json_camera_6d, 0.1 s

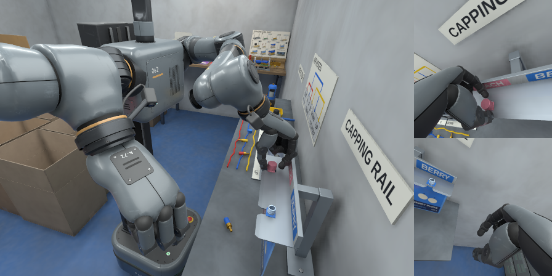R -67 131 298, -4 86 51, 74 37 -56, 13, tips 17 26 123, 25 67 125, 6 44 75, -13 40 67. L 154 57 499, -3 85 52, -97 10 -21, 14, tips 17 -25 123, 25 -67 125, 6 -43 75, -13 -40 67. Base. Camera 1358, 3 -86 -51
{"right": {"position": [-0.067, 0.131, 0.298], "rotation": [0.669, -0.355, 0.653, 0.742, 0.369, -0.560], "gripper": 0.013, "thumb": [0.017, 0.026, 0.123], "index": [0.025, 0.067, 0.125], "middle": [0.006, 0.044, 0.075], "ring": [-0.013, 0.040, 0.067]}, "left": {"position": [0.154, 0.057, 0.499], "rotation": [0.229, 0.510, -0.829, -0.973, 0.098, -0.208], "gripper": 0.014, "thumb": [0.017, -0.025, 0.123], "index": [0.025, -0.067, 0.125], "middle": [0.006, -0.043, 0.075], "ring": [-0.013, -0.040, 0.067]}, "base": [0.000, 0.000, 0.000]}

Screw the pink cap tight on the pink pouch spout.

{"right": {"position": [-0.067, 0.131, 0.298], "rotation": [0.669, -0.355, 0.653, 0.742, 0.369, -0.560], "gripper": 0.013, "thumb": [0.017, 0.026, 0.123], "index": [0.026, 0.067, 0.125], "middle": [0.006, 0.044, 0.074], "ring": [-0.013, 0.040, 0.066]}, "left": {"position": [0.155, 0.057, 0.500], "rotation": [0.212, 0.512, -0.832, -0.977, 0.089, -0.194], "gripper": 0.010, "thumb": [0.017, -0.030, 0.123], "index": [0.025, -0.064, 0.125], "middle": [0.006, -0.043, 0.075], "ring": [-0.013, -0.040, 0.066]}, "base": [0.000, 0.000, 0.000]}
